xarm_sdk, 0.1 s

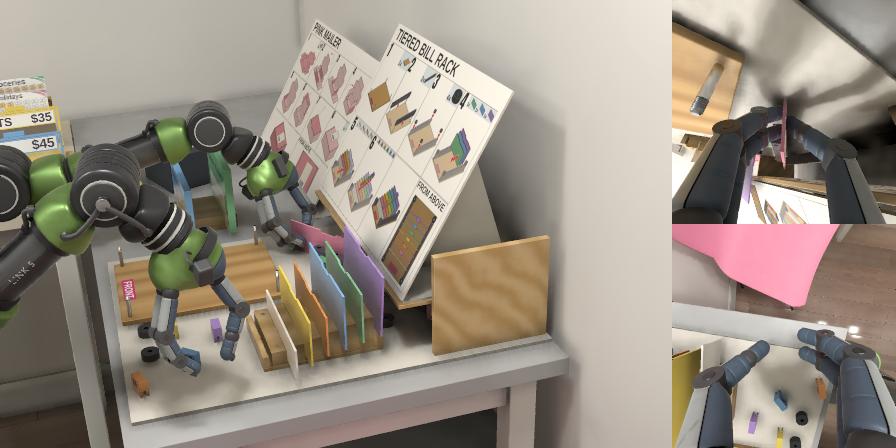R 463 -341 94, 6 -25 -97, -97 -23 -1, 31, tips 0 -25 145, 12 23 146, -12 23 146. L 681 66 29, 22 -53 -82, 92 39 0, 0, tips 0 8 145, 12 -7 145, -12 -5 145. Base. Camera 352 -1324 691, 25 88 -41, 95 -29 -5
right.set_servo_cartesian([463.0, -341.1, 94.2, -179.7, -14.9, -76.6])
right.set_gripper_position(207)
right.move_thumb(0.0, -24.7, 145.3)
right.move_index(11.5, 23.0, 146.1)
right.move_middle(-11.5, 23.4, 146.3)
left.set_servo_cartesian([681.2, 65.7, 29.0, -179.7, 35.1, 113.0])
left.set_gripper_position(0)
left.move_thumb(0.0, 7.8, 144.8)
left.move_index(11.5, -6.8, 145.3)
left.move_middle(-11.5, -5.0, 145.2)
base.move(0.0, 0.0, 0.0)

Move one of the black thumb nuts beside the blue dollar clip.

right.set_gripper_position(209)
right.move_thumb(0.0, -24.8, 145.3)
right.move_index(11.5, 22.8, 146.1)
right.move_middle(-11.5, 23.2, 146.3)
left.set_servo_cartesian([675.2, 47.5, 29.2, -179.6, 35.1, 117.0])
left.set_gripper_position(3)
left.move_thumb(0.0, -14.8, 133.3)
left.move_index(11.5, 16.5, 131.5)
left.move_middle(-11.5, 20.2, 128.7)
base.move(0.1, -0.1, 0.0)
